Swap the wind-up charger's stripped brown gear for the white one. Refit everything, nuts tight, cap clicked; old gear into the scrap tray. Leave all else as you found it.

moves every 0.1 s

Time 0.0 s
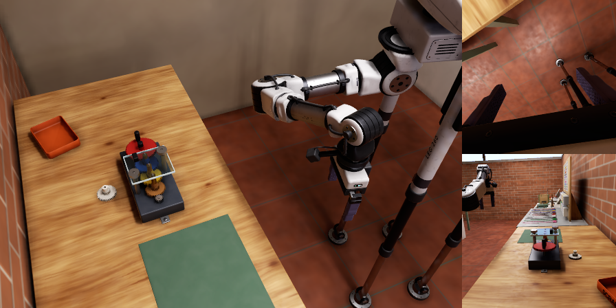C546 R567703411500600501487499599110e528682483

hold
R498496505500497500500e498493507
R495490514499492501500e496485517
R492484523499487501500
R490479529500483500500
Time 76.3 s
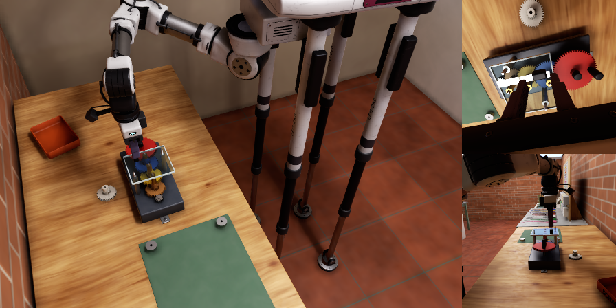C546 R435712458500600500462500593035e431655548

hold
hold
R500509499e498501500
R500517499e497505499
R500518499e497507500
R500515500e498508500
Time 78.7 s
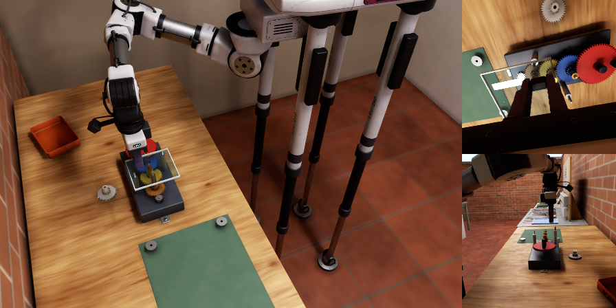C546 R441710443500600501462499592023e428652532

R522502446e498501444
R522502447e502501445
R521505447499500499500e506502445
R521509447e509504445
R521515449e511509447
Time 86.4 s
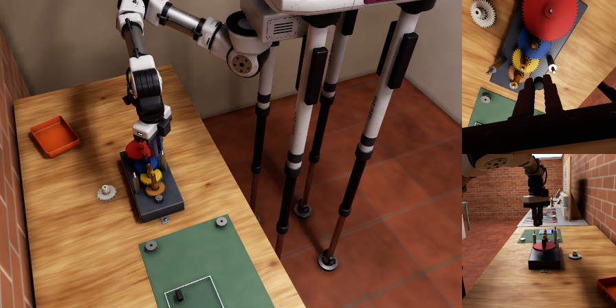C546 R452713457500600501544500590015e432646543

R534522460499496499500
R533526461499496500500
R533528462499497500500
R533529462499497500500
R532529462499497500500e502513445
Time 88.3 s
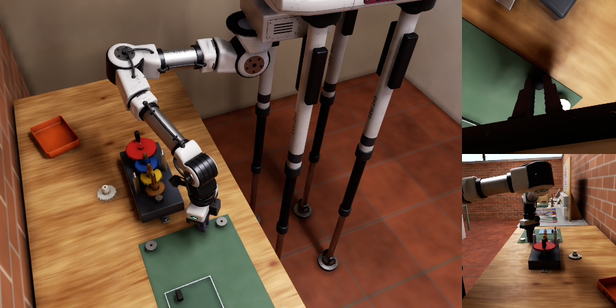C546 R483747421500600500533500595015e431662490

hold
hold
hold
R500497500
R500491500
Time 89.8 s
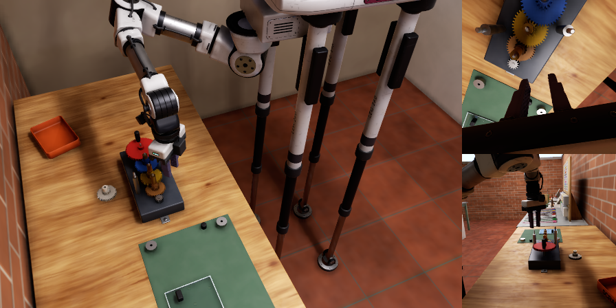C546 R459717449500600500541500591029e429647530

R467482538501503500500
R466488539500504500500
R465494541500504500500
R465499541501503500500e516505547
R467504538501503500500e516506541
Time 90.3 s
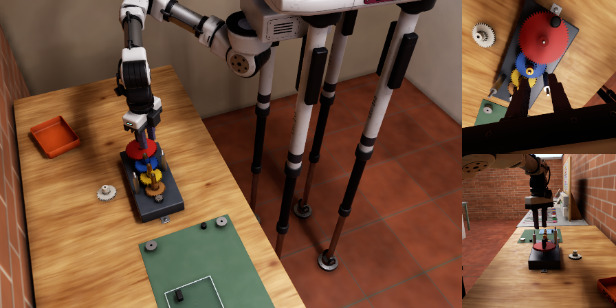C546 R441713470500600500547500588029e436648557

R473512532501503500500e513508533
R480520522500503500500
R490526511
R497527503
R500522499
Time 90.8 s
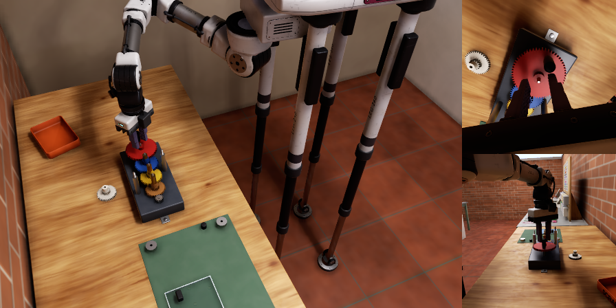C546 R435724477501600500549500587029e439654567

R500515499
R500508500
hold
hold
R501499500500500500471
hold
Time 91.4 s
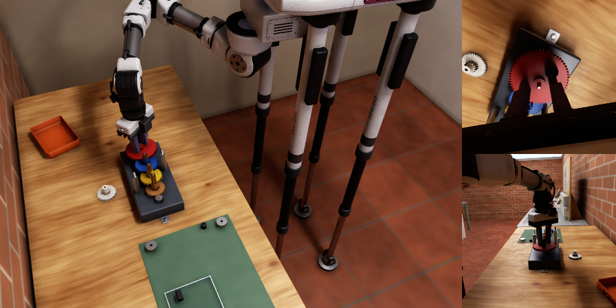C546 R435727477500600500549500587029e438656567

R500500500
hold
hold
hold
hold
hold
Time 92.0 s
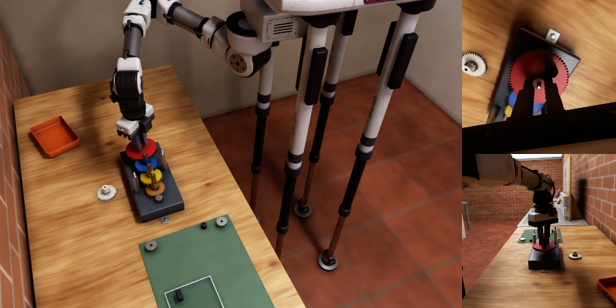C546 R435727477500600500549500587017e438656567

R500493500
R500486500
R500481500
R501480499e503487499
R504474495500499501500
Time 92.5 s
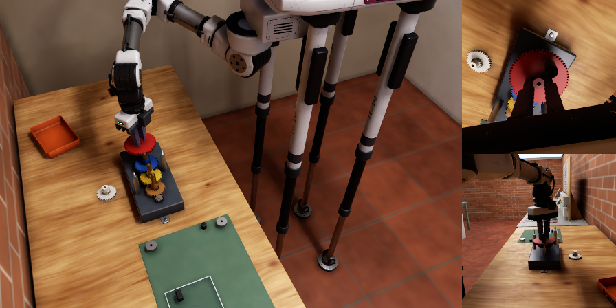C546 R435721477500600500549500587017e439653567

R510469487500498500500
R521475474500497500500
R530485463501497500500
R535494457500497500500
R535498456500497500500e481504448
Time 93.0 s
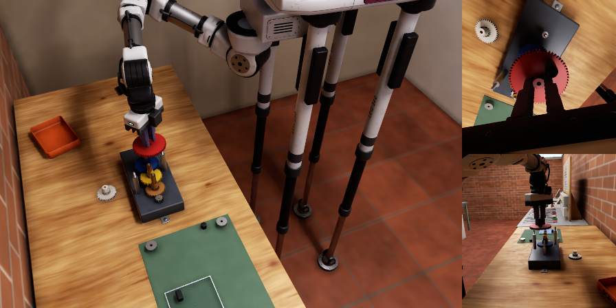C546 R446710463500600500545500589017e434646552

R535502457499497499500e483510446
R535506456499497499500
R535512457500497500500
R535517458500497500500
R534519459499497500500
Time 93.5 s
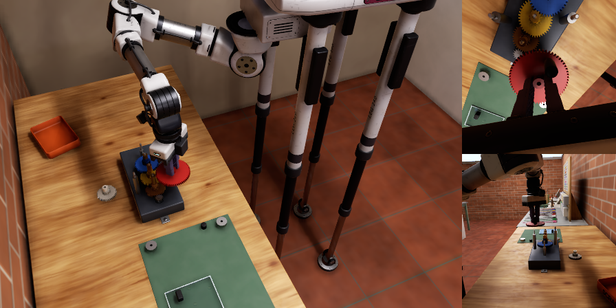C546 R464714440500600501540499591017e428649522

R533520459499497500500
R533520459499497500500e507507444
R534521459499497499500e510509446
R533520459499497500500e514511446
R533521459500497500500e517513447
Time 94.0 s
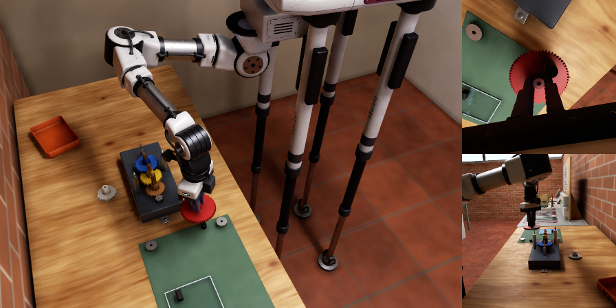C546 R482725419500600500536500593017e432654493

R533521459500497500500e520513449
R533521460499497500500e522515452
R531523463499497500500e522517458
R527526467499497499500e522519463
R516527479
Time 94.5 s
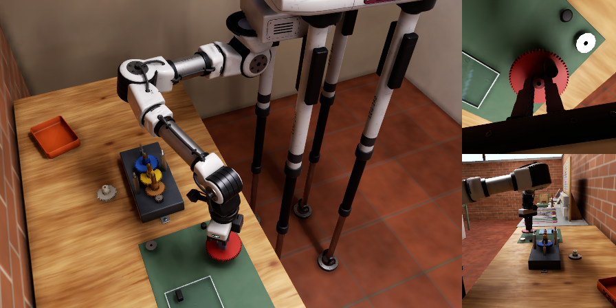C546 R498738399500600501530499595017e444662468

R506524491499499500500
R500517499
R500509500
hold
hold
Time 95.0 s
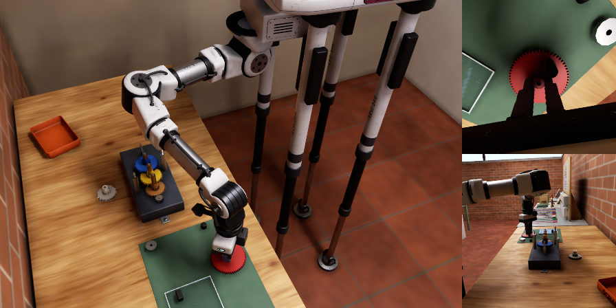C546 R500745397500600500530500596017e445667466

R500500500
hold
hold
hold
R500500500500500500511
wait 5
R500493500
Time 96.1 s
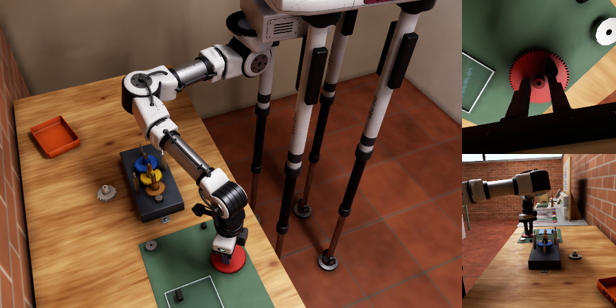C546 R500745397500600500530500596028e445667466

R499477500
R496465504500498500497
R487464514500494500500e490479518
R477470525501491500500e483481529
R469478534501489500500e477486540
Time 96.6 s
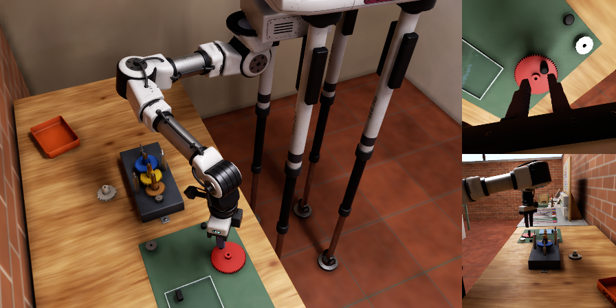C546 R495730402500600500522500597025e441659473

R466485539500489500500e476491546
R464487541500489500500e477492551
R464487541501489500500e481493551
R464487540501489500500e484494552
R464487540501489500500e487494554
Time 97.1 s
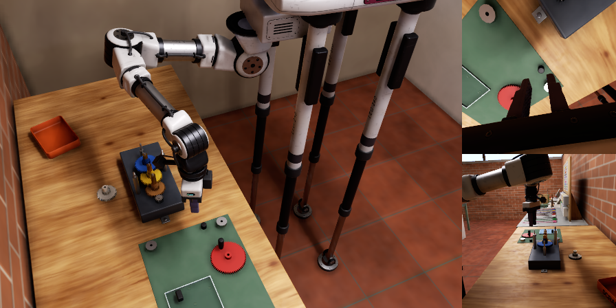C546 R477723423500600500502500600025e430655499

R464487540501489500500
R464487540500490501500
R464487541500490501500
R464487541501489500500
R464487541501489500500e505499553
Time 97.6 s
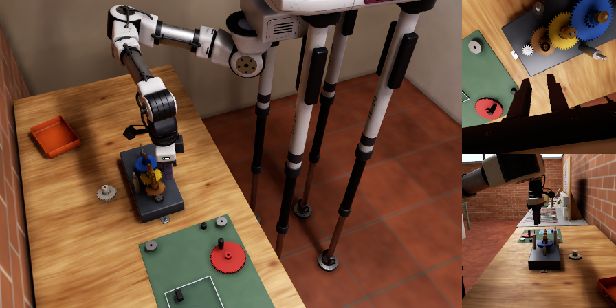C546 R458716444500600499483501599025e427655529

R464487540501489500500
R464487540501489500500
R468492535501490500500
R476503526500491501500
R486510516500493501500
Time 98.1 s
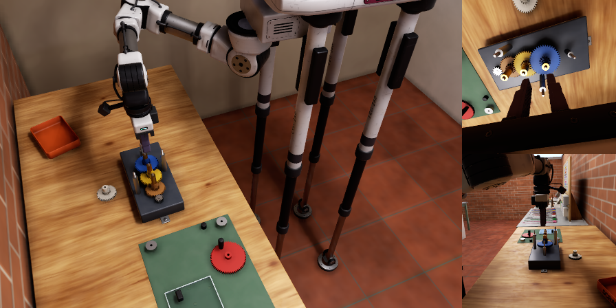C546 R441711463500600499465501594025e431658552

R494508507
R498502501501499500500
hold
R500500500
R500505500
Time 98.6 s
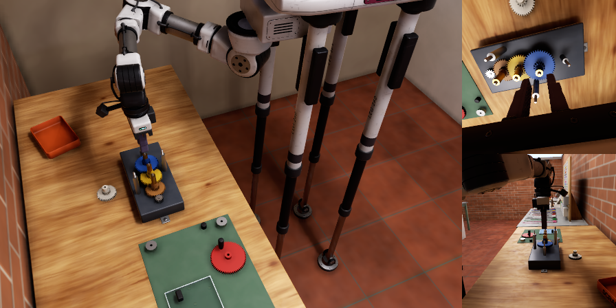C546 R440713464500600500462500592025e431659554

R500517500e499505500
R500525499e498509500
R500524500e498511500
R500517500e499507500
R500509500e500502500
